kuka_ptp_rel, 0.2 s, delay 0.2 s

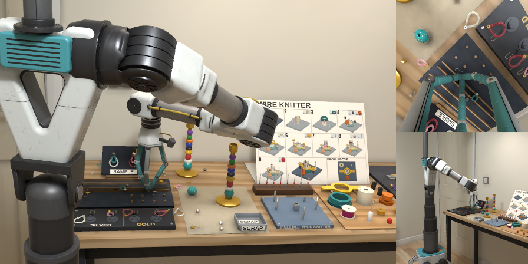R joints 51 42 -77 117 58 -91 -50, 465 -127 33, 0 0 -100, -53 85 0, 0, tips 0 -6 199, 5 3 200, -5 3 199. Torso joints 461. Base. Camera -911 -409 720, 94 9 -33, 12 -99 7

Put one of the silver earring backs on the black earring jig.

PTP_REL {A1 0.73, A2 -0.50, A3 -2.92, A4 4.27, A5 -0.63, A6 -0.56, A7 -6.40}
GRIP(0.6)
